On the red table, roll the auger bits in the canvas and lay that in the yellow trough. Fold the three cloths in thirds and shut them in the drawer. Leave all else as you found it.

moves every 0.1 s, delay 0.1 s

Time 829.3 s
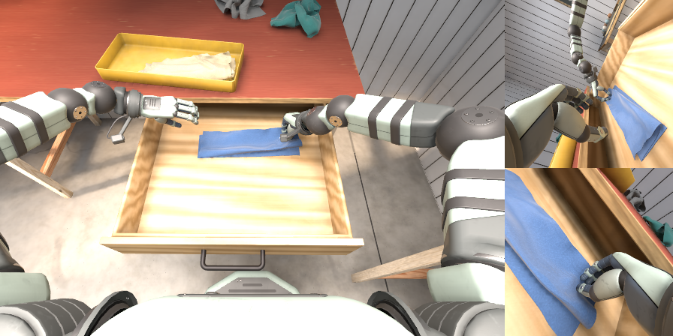C560 R528658370490599498475500597006t513530604i517548605m503549605r489549602e584575305 L455628358547585524412546510047t512491605i518431605m503431605r489431602e392570288 E500560

Re498498501
hold
hold
hold
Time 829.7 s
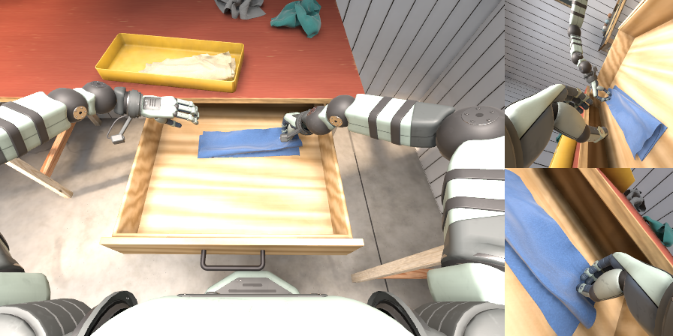C560 R529658370490599497475500597006t513530604i517549605m503549605r489549602e584574305 L455628357547585524412546510047t512491605i518431605m503431605r489431602e392570288 E500560

hold
R501499497
R501499496
R501500495
R501499495
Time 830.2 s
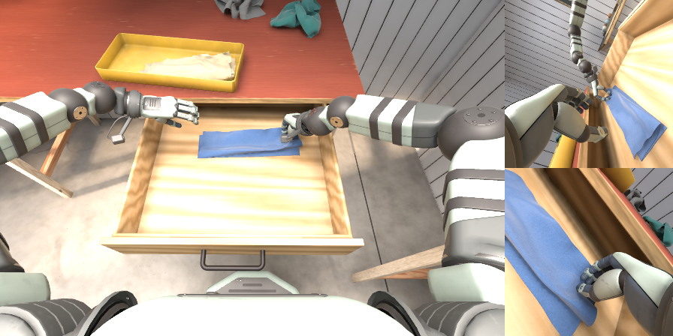C560 R529658369490599497475500597006t513530604i517549605m503549605r489549602e584574305 L455628357547585524412546510047t512491605i518431605m503431605r489431602e392570288 E500560

R501499495
R501499495
R501500495
R501499495
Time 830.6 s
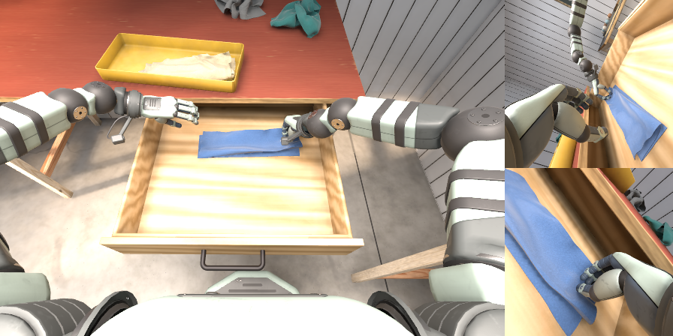C560 R529658367490599497475500597006t513530604i517549605m503549605r489549602e585574304 L455628357547585524412546510047t512491605i518431605m503431605r489431602e392570288 E500560

R501499495
R500499495
R501500495
R501499496
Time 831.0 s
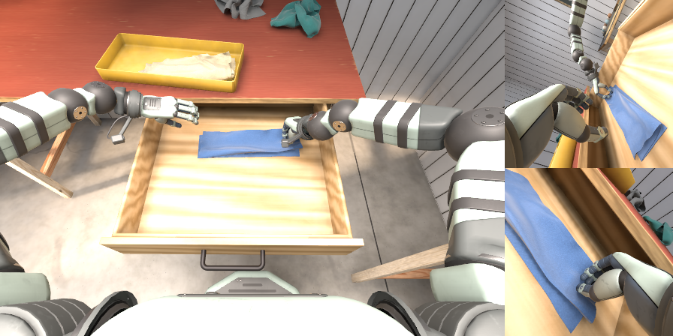C560 R529658366490599497475500597006t513530604i517549605m503549605r489549602e586574304 L455628357547585524412546510047t512491605i518431605m503431605r489431602e392570288 E500560

R501499497
hold
hold
hold
R500500497
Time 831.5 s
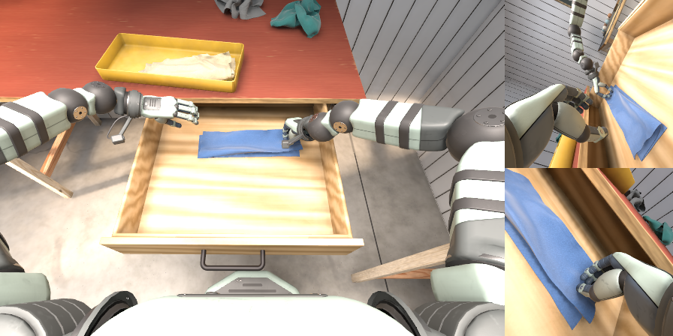C560 R529658365490599497475500597006t513530604i517549605m503549605r489549602e587574304 L455628357547585524412546510047t512491605i518431605m503431605r489431602e392570288 E500560

R500500496
R500500495
R501499495
R500499495
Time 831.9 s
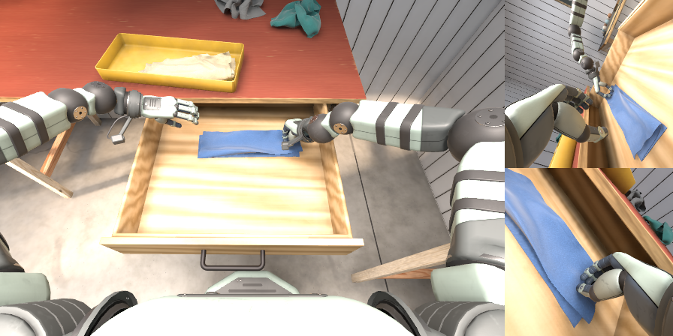C560 R529658364490599497475500597006t513530604i517549605m503549605r489549602e587573303 L455628357547585524412546510047t512491605i518431605m503431605r489431602e392570288 E500560

R500499495
R500500496500501499500
R501500496
R500499497500500500500
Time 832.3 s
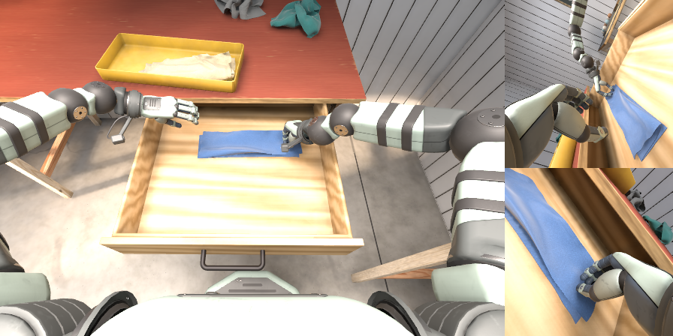C560 R529658362490600497476500597006t513530604i517549605m503549605r489549602e587573303 L455628357547585524412546510047t512491605i518431605m503431605r489431602e392570288 E500560

hold
hold
hold
R501492498501500501500t500496500i500504500m500504500r500504500 L499495496498497499500
R501484497502500502500t500492500i500507500m500507500r500508500 L497491493496494498500
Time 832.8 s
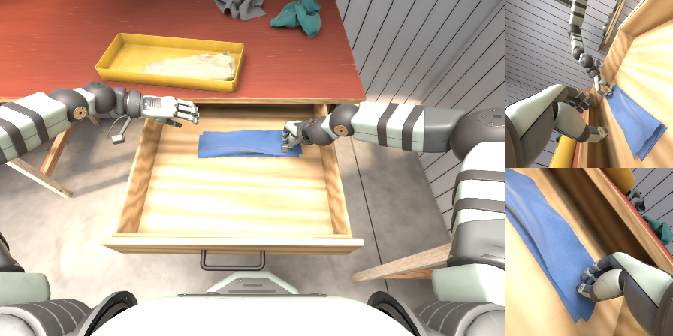C560 R529658362490599497475500597007t513530604i517549605m503549605r489549602e588573303 L455628357547585524412546510047t512491605i518431605m503431605r489431602e391570287 E500560

R502475495504500503500t500490500i500510500m500510500r500510500 L494486490494491496500
R503469494505500503500t500491500i500509500m500509500r500509500 L494483488492489495500
R505466493505501503500e517490489 L493482487490487495500
R506467492505502503500e516490489 L493481487490487495500
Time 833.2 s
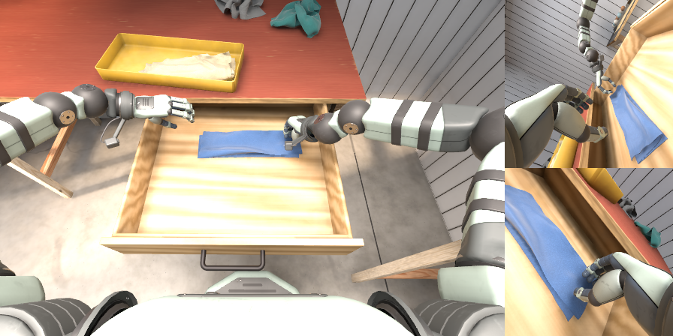C560 R529647360486599503476494597027t513520604i517559605m503559605r489560602e594568299 L453622354549585522414551493047t512491605i518431605m503431605r489431602e385570279 E500560

R508468490506503503500e516489488 L492482487491487495500
R510468490506504502500e516487486 L493482487491488495500
R511469489506504501500 L493483487490487495500
R511470488506504501500 L493482487491488495500
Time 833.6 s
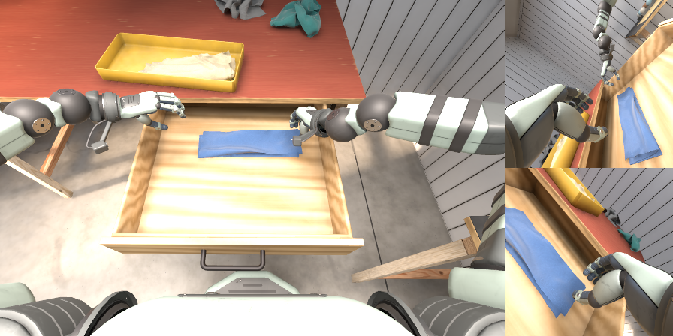C560 R533634357483598512481485597030t513518604i517561605m503561605r489561602e602562293 L449615348551584519422554470047t512491605i518431605m503431605r489431602e379569269 E500560

R510469488506504502500 L493482487491487495500
R510469488506505502500 L493482487491487495500
R511469489506505501500 L493483487490488495500
R511470489506504501500 L493483487491488495500
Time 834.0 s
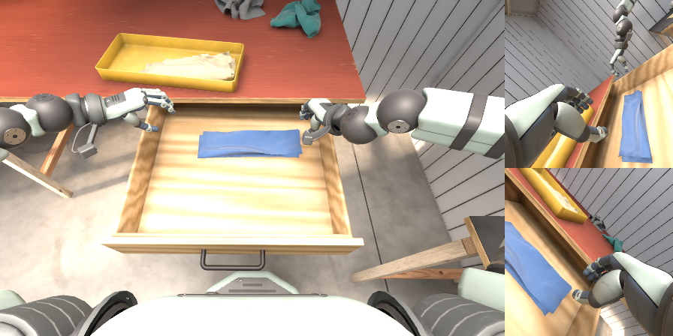C560 R537621353482596522487476596030t513518604i517561605m503561605r489561602e607557287 L446608344553583518434554448047t512491605i518431605m503431605r489431602e376570259 E500560

R511470489507504501500 L493483487491487495500
R510469488507504501500 L492482487491487495500
R510469488506504501500e508492486 L492481487491487494500
R510470488506505502500e507493487 L493483487491488495500
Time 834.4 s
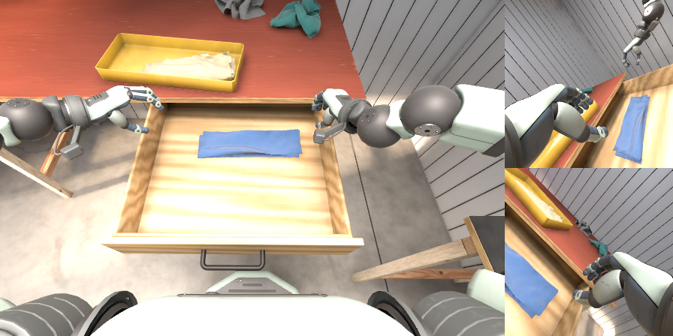C560 R541609349482593532493467594030t513518604i517561605m503561605r489561602e611553280 L443600339556581517449551431047t512491605i518431605m503431605r489431602e373571249 E500560

R510472489506504502500 L494484488491489495500
R509475491505504501500 L495485490492490496500
R507481493504503500500 L496488491494492497500
R504486494503502500500 L497492493496494498500
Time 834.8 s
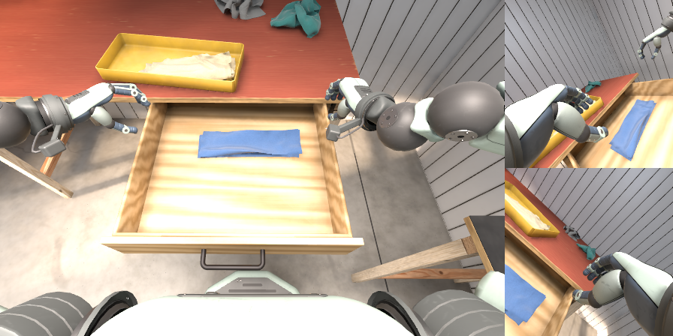C560 R545598345483590540500459591030t513518604i517561605m503561605r489561602e613550276 L440594334559579517464544418047t512491605i518431605m503431605r489431602e373572243 E500560

R502492497 L498496497
R501497498 L500498499499499499500
L501499499
hold
